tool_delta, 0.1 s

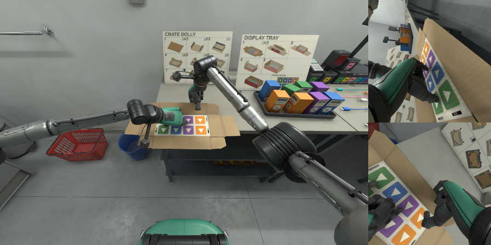R 51 399 459, 9 94 -34, -23 35 91, 33, tips 16 14 108, 15 81 109, 6 43 74, -10 40 66, -22 39 60. L -39 425 386, 1 80 60, -100 0 2, 56, tips 10 1 125, 12 -97 126, 6 -44 72, -10 -40 64, -21 -39 57. Base. Head 0 38. Camera 437, 0 74 68, 100 0 0

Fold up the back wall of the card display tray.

R505477497500500500497t500500500i501493497m500500501r500500500l500500500 L507503511498502501477t506484501i504517502m500500497r500500497l501500498 B500500500
